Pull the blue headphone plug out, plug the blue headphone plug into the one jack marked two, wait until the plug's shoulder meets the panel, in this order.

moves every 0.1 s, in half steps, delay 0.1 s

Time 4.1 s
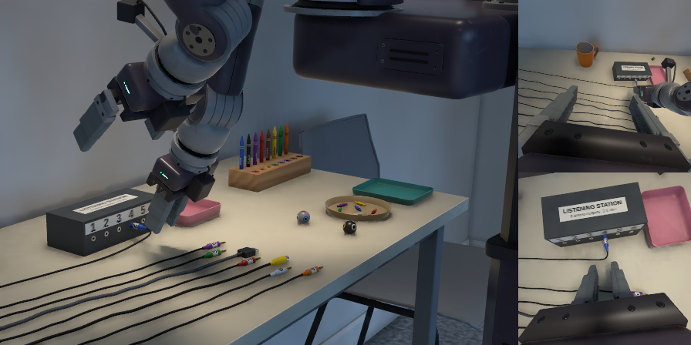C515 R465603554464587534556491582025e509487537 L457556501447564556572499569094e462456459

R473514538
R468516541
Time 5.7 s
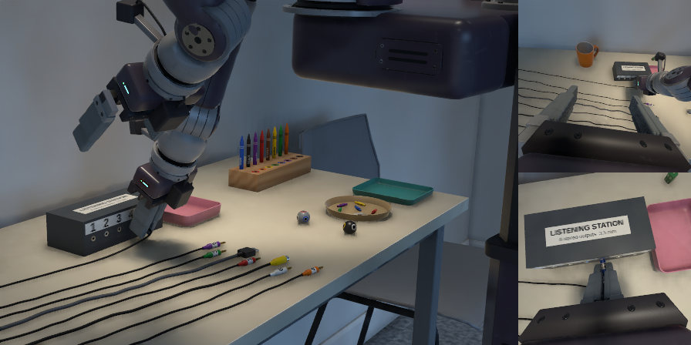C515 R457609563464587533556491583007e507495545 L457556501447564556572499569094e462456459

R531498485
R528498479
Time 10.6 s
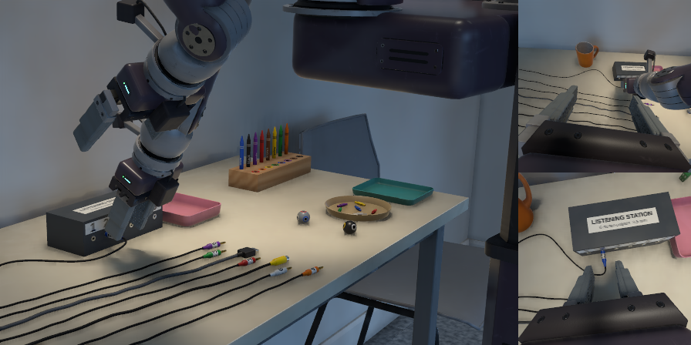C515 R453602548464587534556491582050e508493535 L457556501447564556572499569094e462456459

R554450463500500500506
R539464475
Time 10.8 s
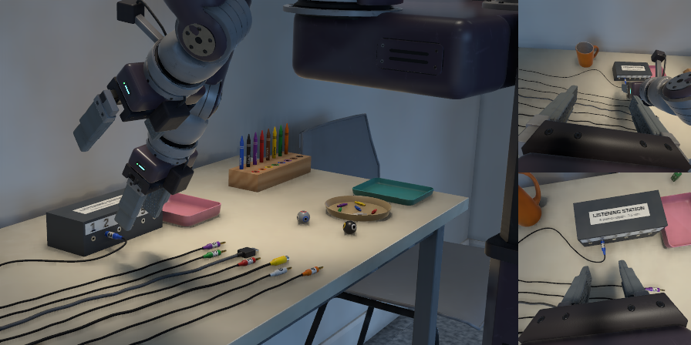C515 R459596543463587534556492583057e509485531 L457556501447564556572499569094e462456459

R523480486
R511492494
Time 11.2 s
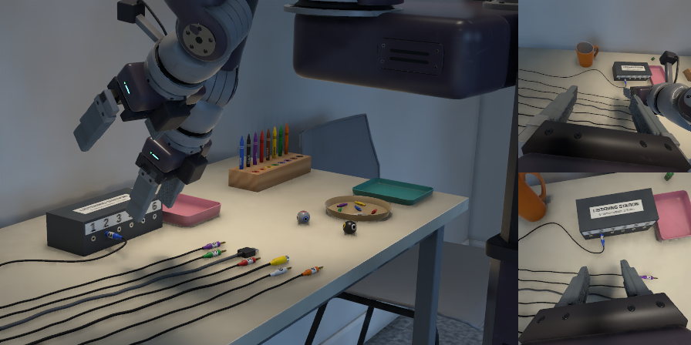C515 R463593540464587534556491583057e511479528 L457556501447564556572499569094e462456459

hold
hold
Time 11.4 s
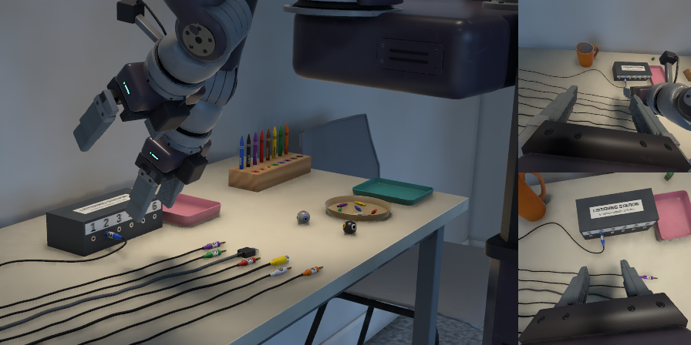C515 R463593540464587534556491583057e511479528 L457556501447564556572499569094e462456459

hold
hold
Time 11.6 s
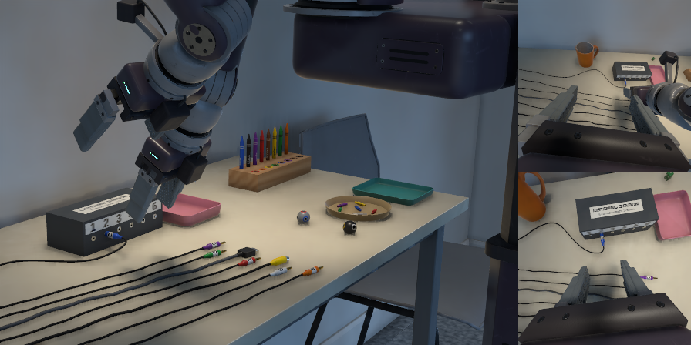C515 R463593540464587534556491583057e511479528 L457556501447564556572499569094e462456459

hold
hold
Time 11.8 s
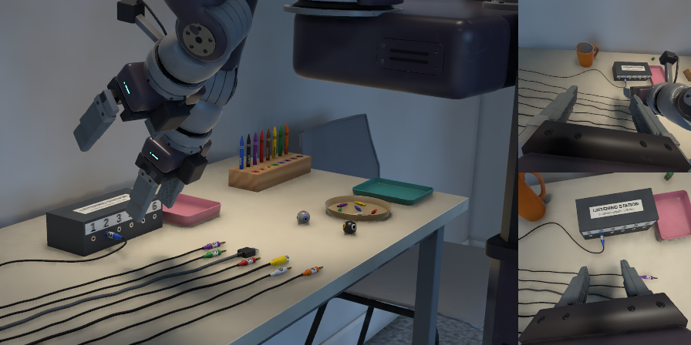C515 R463593540464587534556491582057e511479528 L457556501447564556572499569094e462456459

hold
hold
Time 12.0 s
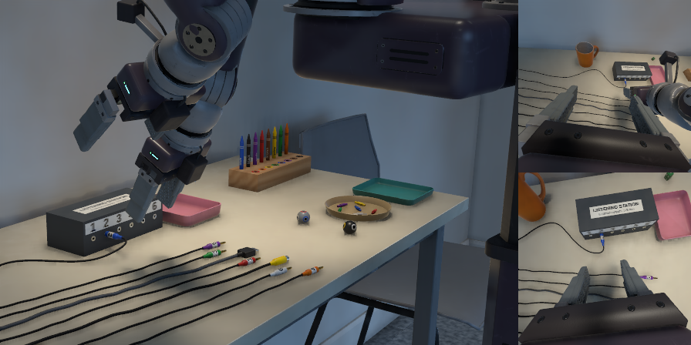C515 R463593540464587534556491582057e511479528 L457556501447564556572499569094e462456459

done
